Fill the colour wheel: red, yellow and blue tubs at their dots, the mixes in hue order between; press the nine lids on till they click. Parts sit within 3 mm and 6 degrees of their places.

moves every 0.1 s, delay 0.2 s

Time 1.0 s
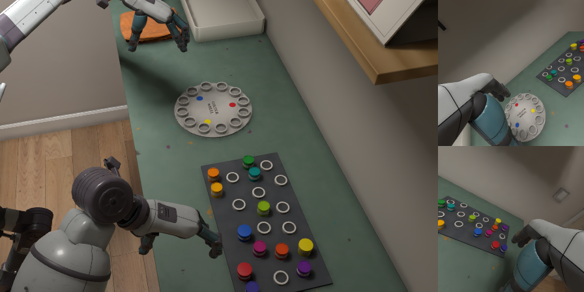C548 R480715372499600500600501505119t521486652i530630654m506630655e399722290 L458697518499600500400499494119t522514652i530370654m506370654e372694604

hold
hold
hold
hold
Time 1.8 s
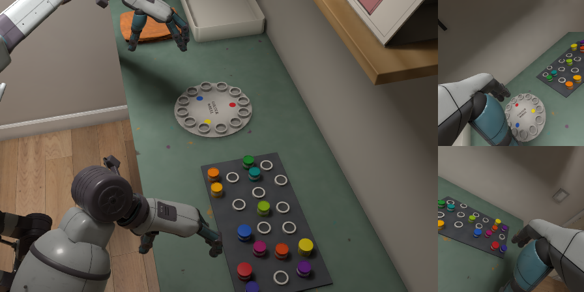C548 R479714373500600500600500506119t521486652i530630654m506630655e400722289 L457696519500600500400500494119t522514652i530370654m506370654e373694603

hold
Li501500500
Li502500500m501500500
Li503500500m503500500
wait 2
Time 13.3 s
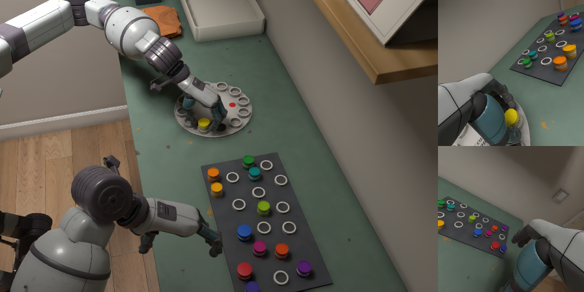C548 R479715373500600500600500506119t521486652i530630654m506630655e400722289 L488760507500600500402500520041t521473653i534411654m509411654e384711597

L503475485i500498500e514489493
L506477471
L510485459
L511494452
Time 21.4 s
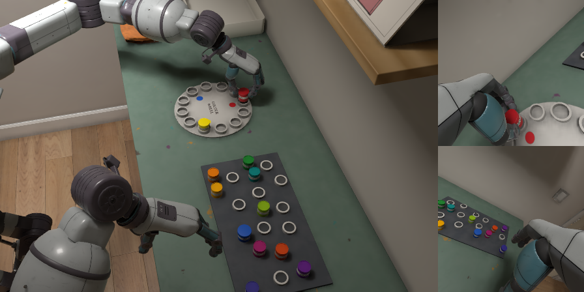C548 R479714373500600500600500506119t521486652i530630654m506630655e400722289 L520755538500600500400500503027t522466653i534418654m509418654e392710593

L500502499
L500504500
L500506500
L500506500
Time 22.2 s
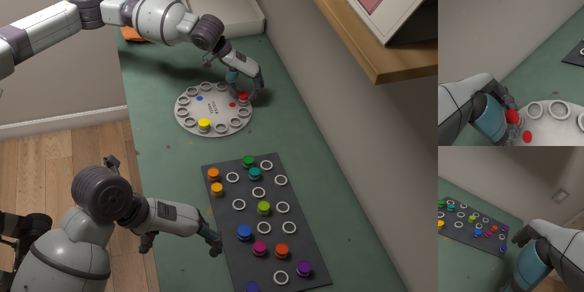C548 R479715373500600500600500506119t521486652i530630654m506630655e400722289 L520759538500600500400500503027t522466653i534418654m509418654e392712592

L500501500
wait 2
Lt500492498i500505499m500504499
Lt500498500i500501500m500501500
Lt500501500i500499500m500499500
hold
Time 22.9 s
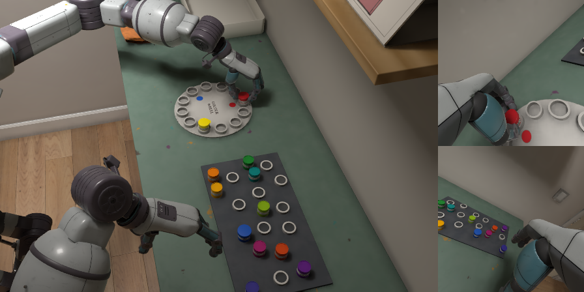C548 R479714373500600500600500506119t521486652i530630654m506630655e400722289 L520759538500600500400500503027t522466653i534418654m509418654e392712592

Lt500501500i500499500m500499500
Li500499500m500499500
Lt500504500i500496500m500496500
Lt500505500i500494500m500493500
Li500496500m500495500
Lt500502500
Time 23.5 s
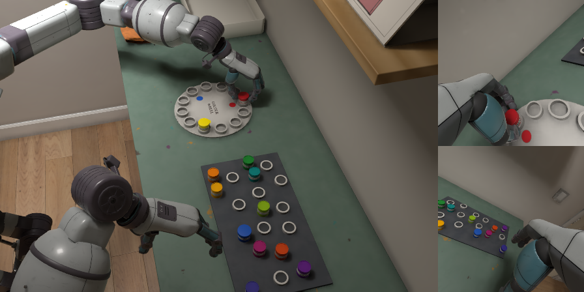C548 R479715373500600500600500506119t521486652i530630654m506630655e400722289 L520760538500600500400500503033t521469653i534415654m509416654e392712592

L500497500
L500488500e501493500
L500479496t500501500i500499500m500499500e503490499
L499475483500499500500e509490495
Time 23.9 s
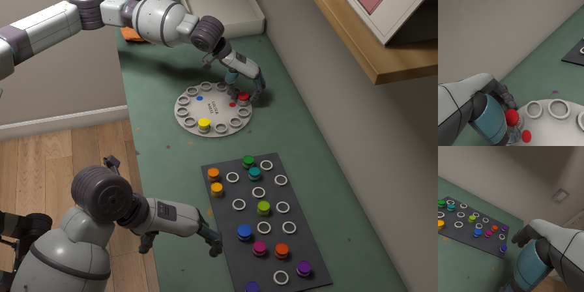C548 R479715373500600500600500506119t521486652i530630654m506630655e400722289 L520759538500600500400500503042t521473653i534411654m509411655e392712592

L499479469e514494491
L500486457500498500500e519495487
L499494450e522498484
L498498448500498500500e525500481
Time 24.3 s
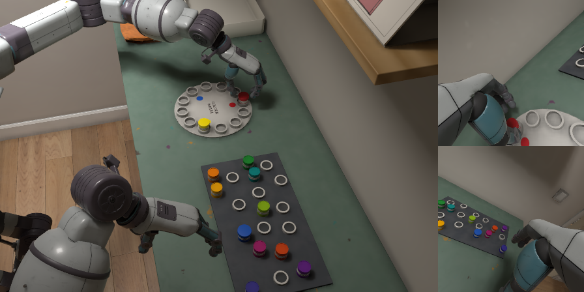C548 R479714373500600500600500506119t521486652i530630654m506630655e400722289 L520750531500600500400500502043t521474653i534410654m509410655e395708591

L499499448500498500500e525500480
L499500447500498500500e525501478
L498499447500498500500e526500476
L498500447500498500500e526501474
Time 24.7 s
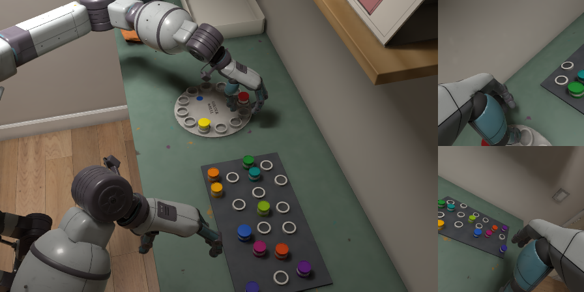C548 R479715373499600500600501506119t521486652i530630654m506630655e400722289 L519748509500600500400500499043t521474653i534410654m509410655e405708583

L499501448500498500500e527502471
L499500447500498500500e526498471
L498501447
L498499448500498500500
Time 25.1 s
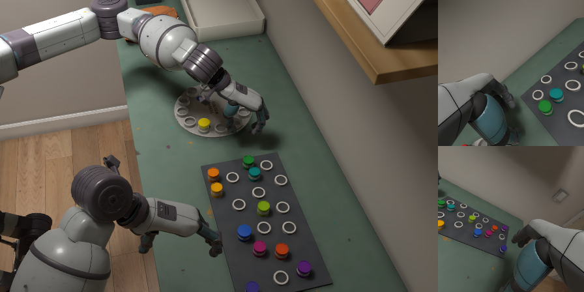C548 R479714373500600500600500506119t521486652i530630654m506630655e400721289 L519748486500600500400500495043t521474653i534410654m509410655e416708572

L499499448500498500500
L499500447500498500500e524498463
L498500447500498500500e523496461
L498499447e521496461
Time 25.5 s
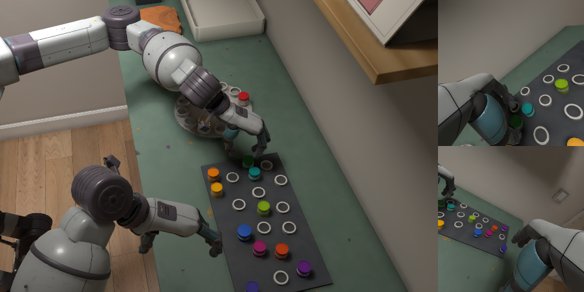C548 R479714373500600500600500506119t521486652i530630654m506630655e400722289 L518748464500600500400500493043t521474653i534410654m509410655e427709558

L498501448500498500500
L498501448
L499500447500498499500e517498455
L499501448500498499500e515497455
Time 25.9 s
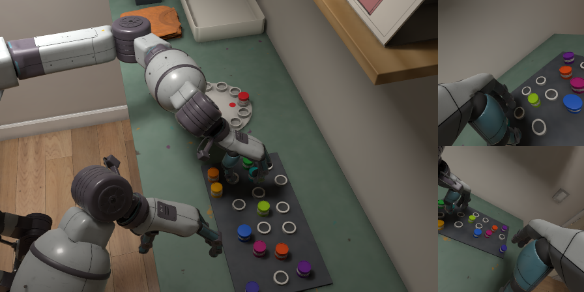C548 R479715373500600500600500506119t521486652i530630654m506630655e400722289 L517748441499600500401499490043t521474653i534410654m509410655e437708540

L498502450500498500500e513498455
L498505457e510500460
L499507467500499499500
L500511481500499499500
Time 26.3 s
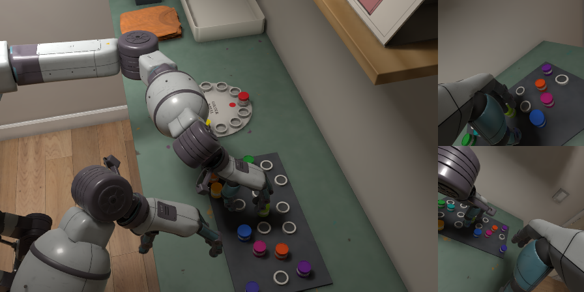C548 R479715373500600500600500506119t521486652i530630654m506630655e400722289 L516749418499600500401499486043t521474653i534410654m509410655e443707521

L499511492
L500506498
hold
L500500500
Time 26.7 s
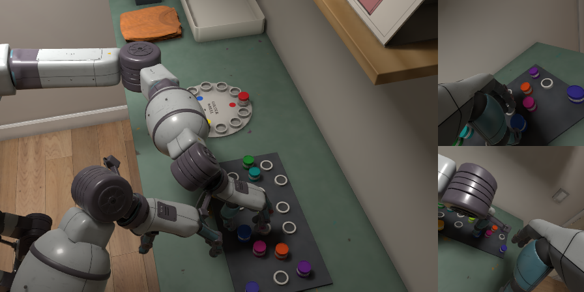C548 R479715373500600500600500506119t521486652i530630654m506630655e400722289 L516753408500600500401500485043t521474653i534410654m509410655e445709511

hold
L500502500
L500505501
L500509501
L500512500
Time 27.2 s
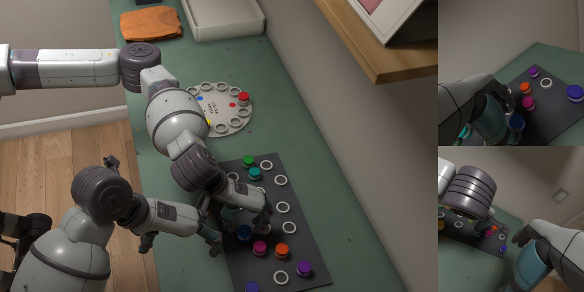C548 R479714373500600500600500506119t521486652i530630654m506630655e400722289 L516753408500600500401500485043t521474653i534410654m509410655e445709511

L500513500t500497500i500502500m500503500
L500511500t500494500i500505500m500505500
L500507500m500505500
L500503500t500495500i500505500m500505500
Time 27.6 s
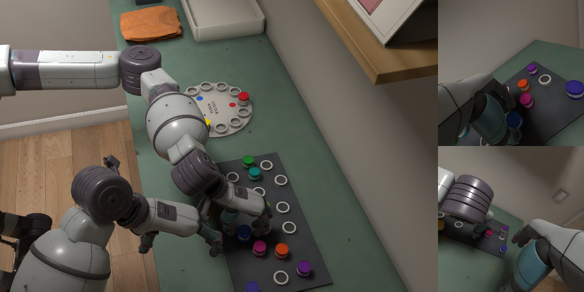C548 R479715373500600500600500506119t521486652i530630654m506630655e400722289 L516758408500600500401500485042t521473653i534410654m509410655e445712512

L500501500t500496500i500505500m500505500
Lt500496499i499502500m500502499
Lt501485496i499506498m500507497
Lt502475492i498511497m499511495
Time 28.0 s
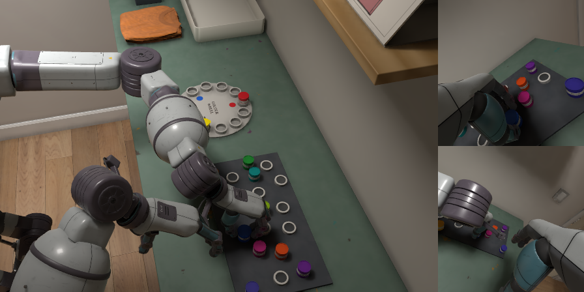C548 R479714373500600500600500506119t521486652i530630654m506630655e400722289 L516760408500600500401500485031t521468653i534417655m509416655e445713512

L500497500t502477493i499510497
L500488500i499511497m499512496e501490501
L499477502t502479494e501485503
L497468509t502480494m500511496e500483508
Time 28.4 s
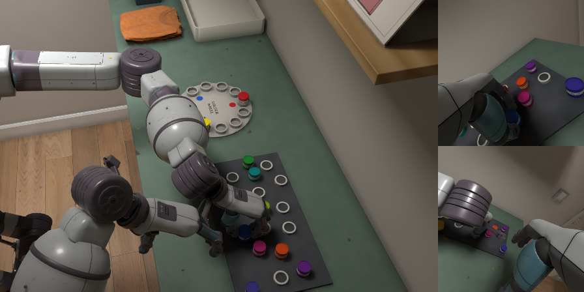C548 R479715373500600500600500506119t521486652i530630654m506630655e400722289 L516760408500600500401500485027t522464652i534417654m508417654e445713512

L494467519t501481495i498510498m500510497e498483517
L491476534t501482495i498509498e493490534
L488488547m500509497e489497545
L486496553t501484496i499508498e485501550
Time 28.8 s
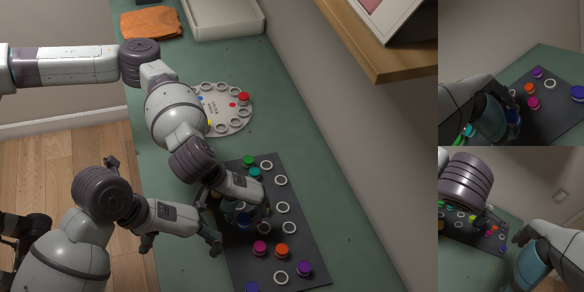C548 R479714373500600500600500506119t521486652i530630654m506630655e400722289 L515748412500600500401500485027t522465653i534418654m508417654e444706516

L485499553t501485496m500508497e483501549
L485500552t501486496i499507498e480502549
L485501552e478503547
L486500552t501486497m500507498e476502546
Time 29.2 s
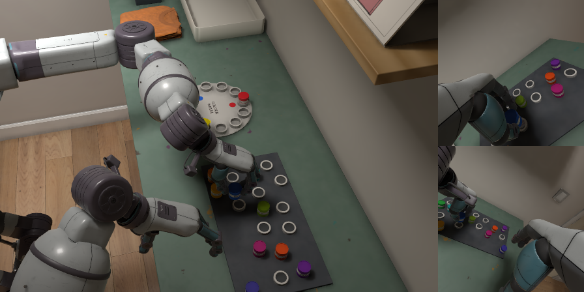C548 R480714373500600500600500506119t521486652i530630654m506630655e400722289 L509744434501600500401501485027t521465653i534418654m509417654e438706537

L486501553e474501545
L486500553e472501543
L485500552e469500543
L485500552e467500541
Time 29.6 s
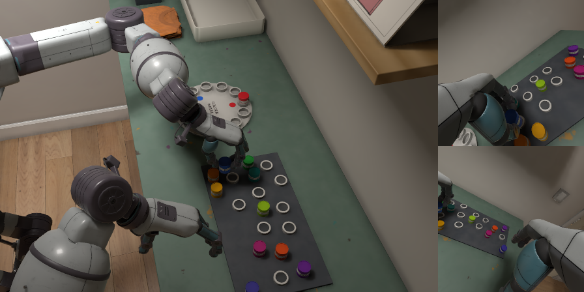C548 R479715373500600500600500506119t521486652i530630654m506630655e400722289 L503744456501600500401501485027t521466653i534418654m509417654e428707557

L485500552t500487497i499506499e465500539
L486500552e463499538
L486500552t500488497i499505499e462499535
L486500552m500506498e459499535
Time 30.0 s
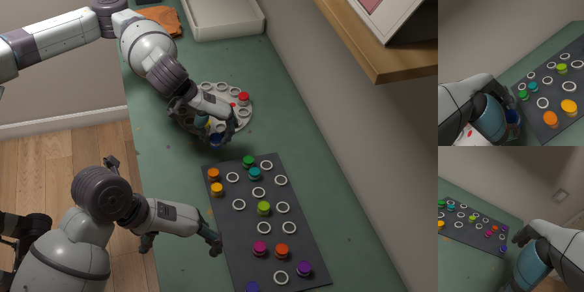C548 R479714373500600500600500506119t521486652i530630654m506630655e400722289 L496744479500600500401500485027t521466653i534418654m509417654e413707575

L486500552t501489497e458497532
L485501553e457497529
L485500552e456497528
L485500552e454497526
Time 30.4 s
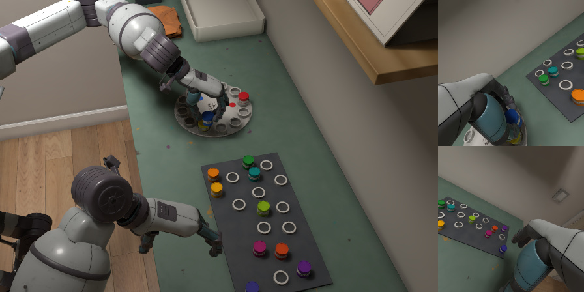C548 R479715373500600500600500506119t521486652i530630654m506630655e400722289 L490744502500600500401500485028t521466653i534418655m509417654e395706591

L486500552e454496523
L486499552
L485502552
L486505552
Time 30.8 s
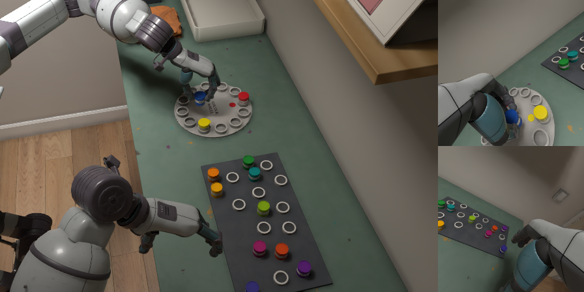C548 R480714373500600500600500506119t521486652i530630654m506630655e399721289 L484744524500600500401500486028t521466653i534418655m509417654e376705602

L488510547
L491519531
L496523515
L499520505
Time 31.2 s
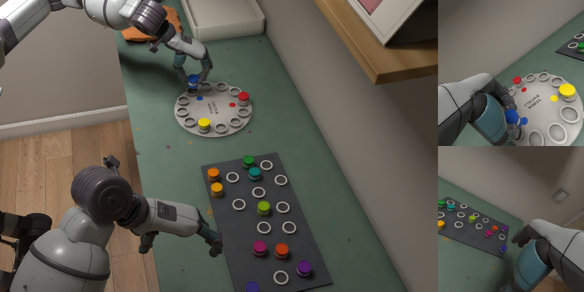C548 R479714373500600500600500506119t521486652i530630654m506630655e399721289 L478747546500600500401500486028t521466653i534418655m509417654e357704608

L500513501
hold
L500501500
hold
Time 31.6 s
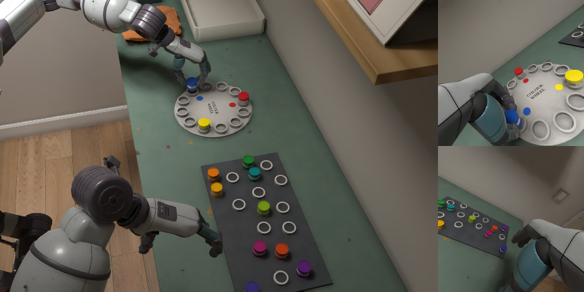C548 R480715373500600500600500506119t521486652i530630654m506630655e399721289 L477755550500600500401500485028t521466653i534418655m509417654e353705609

hold
hold
L500501499
L500502498
L500504498
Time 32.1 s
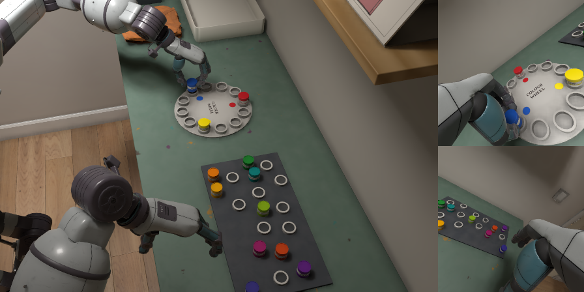C548 R479715373500600500600500506119t521486652i530630654m506630655e399721289 L477755550500600500401500485028t521466653i534418655m509417654e353705609

L500506499
L500506500
L500506500
L500506500
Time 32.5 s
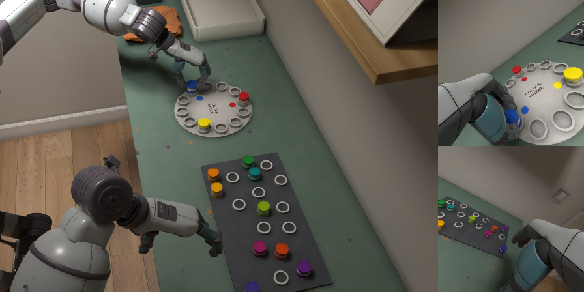C548 R479715373500600500600500506119t521486652i530630654m506630655e399721289 L477757550500600500401500485028t521466653i534418655m509417654e353706609

L500506500
hold
hold
Lt501489498
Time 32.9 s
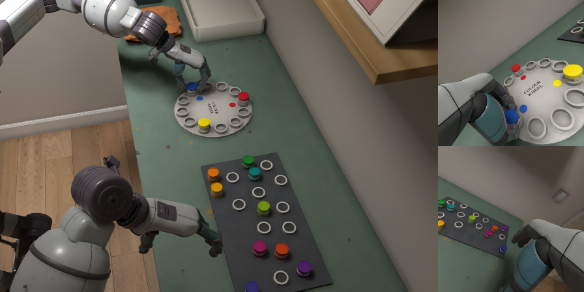C548 R479714373500600500600500506119t521486652i530630654m506630655e399721289 L477759550500600500401500485028t521466653i534418654m509417654e353706609

Lt500496499i500502499m500502499
Lt500501500i500499500m500499500
hold
Lt500501500i500499500m500499500
Li500499500m500499500
L500501500t500502500i500497500m500497500
Lt500505500i500494500m500495500
Li500496500
Lm500498500
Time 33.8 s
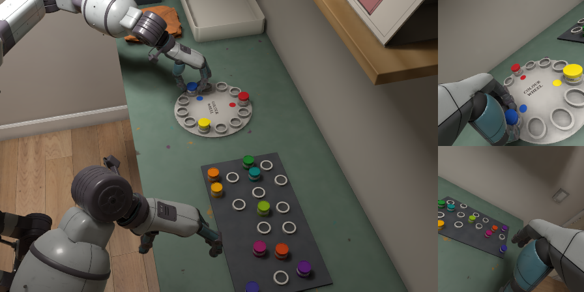C548 R479715373500600500600500506119t521486652i530630654m506630655e399721289 L477760550500600500401500485032t521468653i534416654m509415654e353706609

L500499500t501501500
L500491500
L501481499m500501500e502494500
L503476488500501500500e510493498
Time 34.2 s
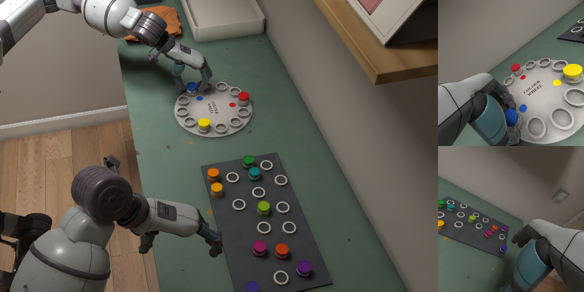C548 R479714373500600500600500506119t521486652i530630654m506630655e399721289 L477760550500600500401500485041t521473653i534412654m509411654e353706609

L505476475
L508483462500502500500
L510491453500503500500
L510497449500503500500e541503485
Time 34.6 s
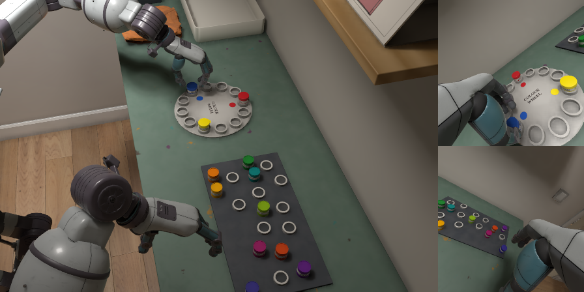C548 R479714373500600500600500506119t521486652i530630654m506630655e400721289 L478751544500600500401500486040t521473653i534412654m509412654e357704608

L510499449500503500500e542502483
L510500449500503500500e541504482
L510500449500503500500e542505479
L511500449500502500500e542504477
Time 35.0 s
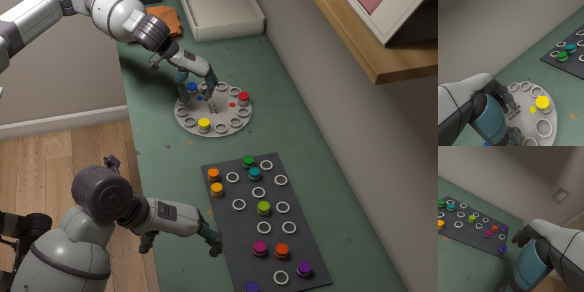C548 R479715373500600500600500506119t521486652i530630654m506630655e400722289 L482748523500600500400500490040t521473653i534412654m509412654e374706603

L511500449500502500500e542503474
L510500449500503500500e540503473
L510500449500503500500e539503472
L510501448500503500500e539503469
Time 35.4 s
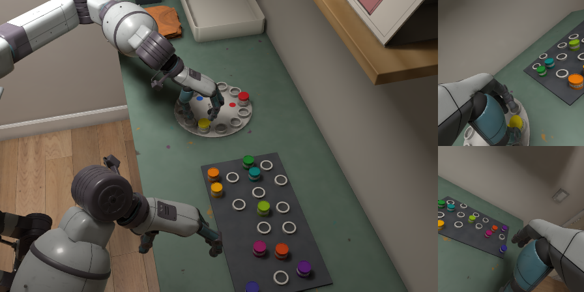C548 R479714373500600500600500506119t521486652i530630654m506630655e400721289 L487748501500600500400500494040t521473653i534412654m509412654e392708593

L510500449500503500500e537503468
L510500449500503499500e535502466
L510502450500503499500e533502465
L509504455e528503468
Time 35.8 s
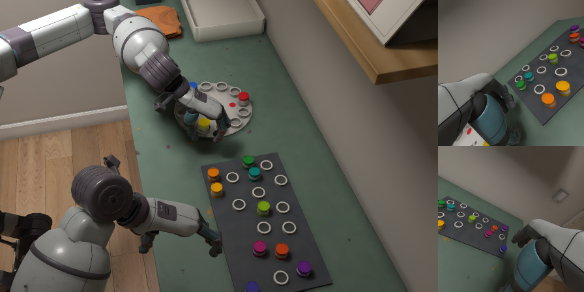C548 R480714373500600500600500506119t521486652i530630654m506630655e400722289 L491748479499600500400499498040t521473653i534412654m509412654e409709579

L507508464500502500500e521504475
L504510477
L502511490
L500507497
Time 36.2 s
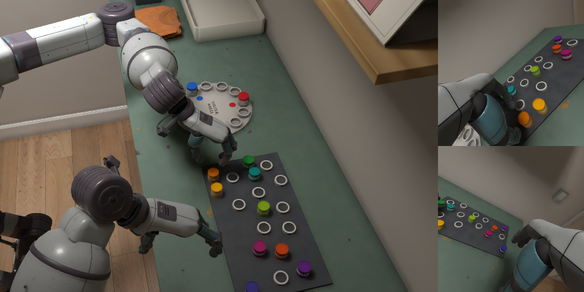C548 R479715373500600500600500506119t521486652i530630654m506630655e400722289 L495750460499600501400499502040t521473653i534412654m509412654e421710566

hold
L500500500
hold
hold
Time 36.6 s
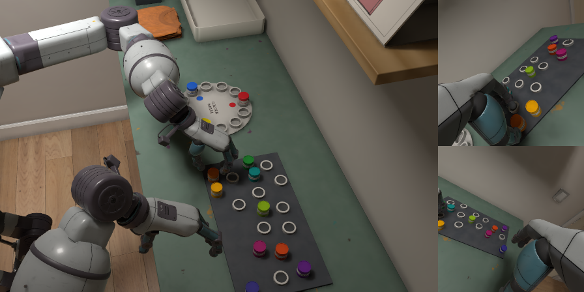C548 R479714373500600500600500506119t521486652i530630654m506630655e400722289 L495753457500600500400500502040t521473653i534412654m509412654e423712563

L500504500
L500509500
L500514500
L500516500t500499500i500501500m500501500
L500514500t500496500i500504500m500505500
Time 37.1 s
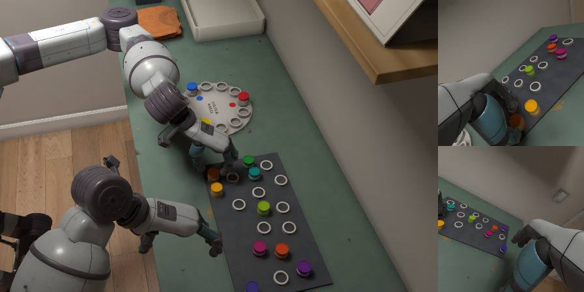C548 R479714373500600500600500506119t521486652i530630654m506630655e400722289 L495755457500600500400500502040t521473653i534412654m509412654e423713564

L500509501t500492500i500508500
L500505500t500491500i500505500m500505500
L500502500t500497500i500505500m500505500
Lt500497500i500504500m500505500
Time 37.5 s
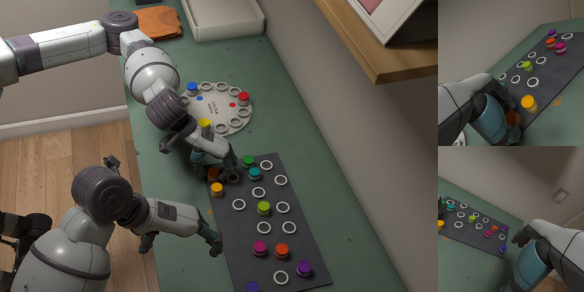C548 R480715373500600500600500506119t521486652i530630654m506630655e400722289 L495761457500600500400500502033t522469653i534416655m509416654e422716564

Lt501493498i499504499m500503499
Lt502480494i498509497m500507496
L500499500t503473491i498512496m500511495
L500491500t502476492i498511496m500510495
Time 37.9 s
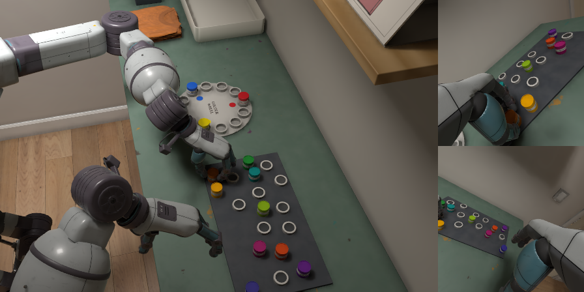C548 R479714373500600500600500506119t521486652i530630654m506630655e400722289 L496761457500600500400500502025t522465653i534420655m509419655e422716564

L500482500i498513496m499511496e501487502
L501472504500501500500
L503466511t502477493
L508473526500501500500i499512497
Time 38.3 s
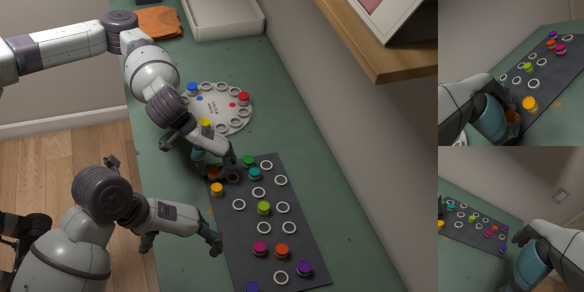C548 R480715373500600500600500506119t521486652i530630654m506630655e400722289 L495758457500600500400500502022t522463652i533420654m509420653e422714564

L512484539500502500500
L515493548499502500500t502479494m500510497e476495528
L515498549499502500500t502481494i498511497m500509497e476497526
L515499549500502500500t502483495e476498525
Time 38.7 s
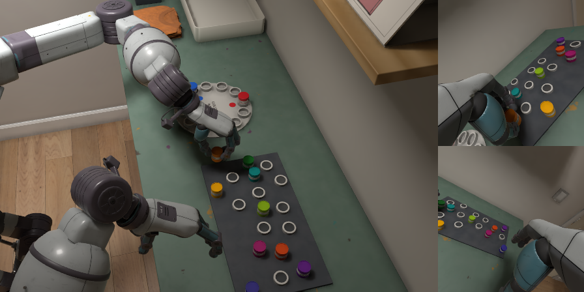C548 R479715373500600500600500506119t521486652i530630654m506630655e400722289 L499746467500600501400500504022t522462652i534420654m508420654e418709570

L515500548500502500500t501484495i498510497m500508497e478500521
L515500548500502500500t501485495i498509497m500507497e478499520
L515502548t501485496e479500518
L514505547500502500500e481501516
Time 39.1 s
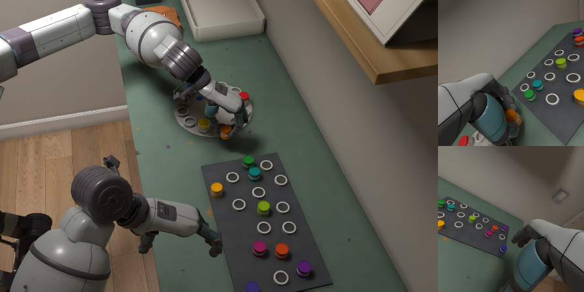C548 R479715373500600500600500506119t521486652i530630654m506630655e400722289 L505746488500600500400500508022t522462652i534420654m508420654e408708581

L514509545t502483495e481502515
L510516533500501499500t502482495i498510498m500507498
L505522517
L501522505i498510497
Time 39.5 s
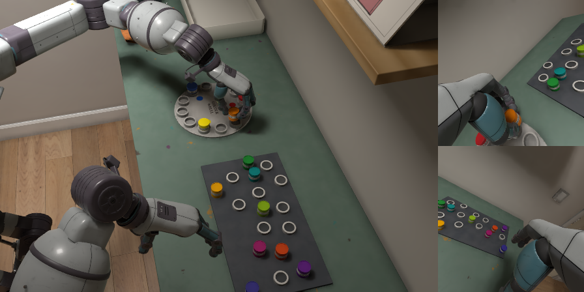C548 R479715373500600500600500506119t521486652i530630654m506630655e400722289 L512748509499600500401499511022t521463652i534420654m508420654e400708587

L501514500500500500500t502483495
L500507499t501485496i499509497
hold
L500500500m500507498
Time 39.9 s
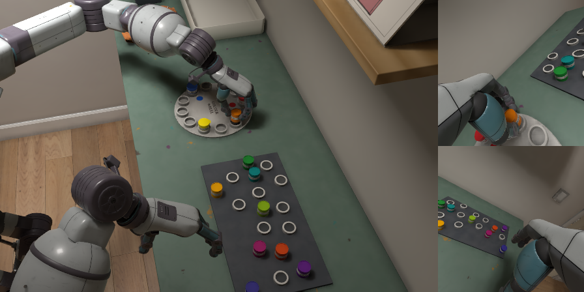C548 R480715373500600500600500506119t521486652i530630654m506630655e400722289 L513756513500600500401500511022t521463652i534420655m508420654e397712589

hold
Lt502485496m500506498
L500501500
L500502500
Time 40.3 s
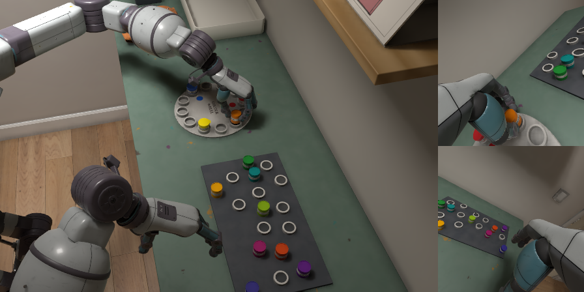C548 R479714373500600500600500506119t521486652i530630654m506630655e400722289 L513757513500600500401500511022t521463653i534420654m508420654e397712589

L500504500t501486497i498508498
L500505500
L500506500
L500505500t501487496
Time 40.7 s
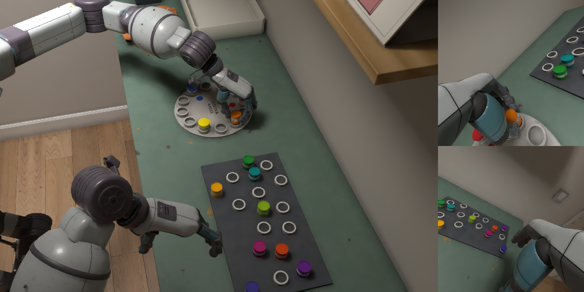C548 R479714373500600500600500506119t521486652i530630654m506630655e400722289 L513758513500600500401500511022t521463653i534420654m508420654e397712589

L500506500t502488497i499507498m500505498
L500506500t501489497m500504498
L500505500i499506498
hold
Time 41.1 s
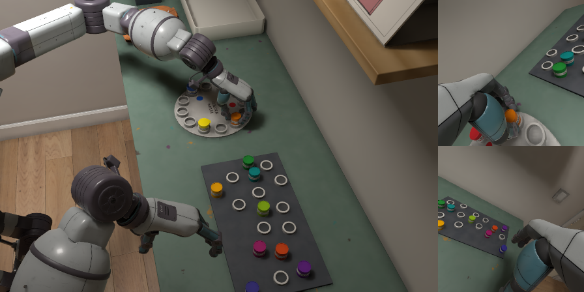C548 R479715373500600500600500506119t521486652i530630654m506630655e400722289 L513760513500600500401500511022t521463653i534420655m508420654e397713589

hold
Lt501491498i499505499m500504499
Lt500498500i500502500m500501500
Lt500501500i500499500m500499500
hold
Lt500501500i500499500m500499500
Lt500501500i500499500m500499500
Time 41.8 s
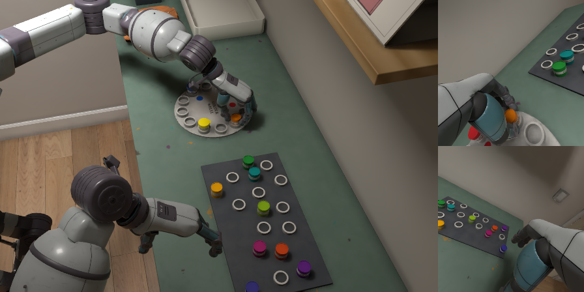C548 R479714373500600500600500506119t521486652i530630654m506630655e400722289 L513761513500600500401500511025t521465653i535419655m508419654e397714589

Lt500503500i500496500m500496500
Lt500506500i499494500m500493500
Li499496500m501493501
Lt500503500m501497501
